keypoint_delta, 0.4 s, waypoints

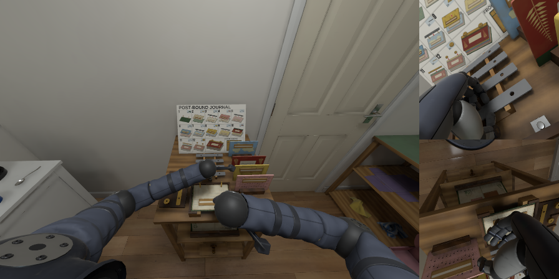R 102 490 259, 53 46 71, -55 83 -12, 29, tips 15 25 124, 21 69 125, 4 69 125, -13 70 121, -28 71 109. L 2 616 463, 0 100 5, 3 5 -100, 8, tips 18 -29 106, 18 -62 108, 6 -43 71, -10 -40 63, -21 -39 57. Base. Camera 632, 0 63 78, 100 0 0

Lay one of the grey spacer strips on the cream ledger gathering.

R543450564542552403531527439t500500500i500499500m500500500r500500500l500500500 L501486498500500505500500495t500497499i500504499m500500496r500500497l500499498 B500500500
